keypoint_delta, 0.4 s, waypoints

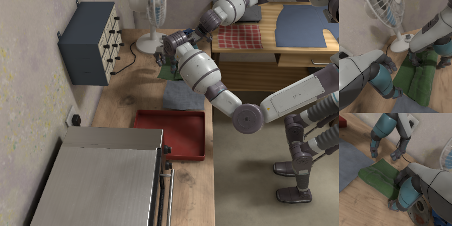R 48 1005 1297, 1 100 0, -100 1 9, 62, tips 21 17 153, 30 99 155, 5 99 155. L -51 963 1202, 3 100 5, 61 2 -80, 63, tips 21 -16 153, 30 -100 155, 6 -99 154. Base. Camera 1855, -3 74 67, 100 4 0

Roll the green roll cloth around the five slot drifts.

R499509500t500500500i500500500m500500500 L500500500497500504503500496t500500500i500500500m500500500 B500500500
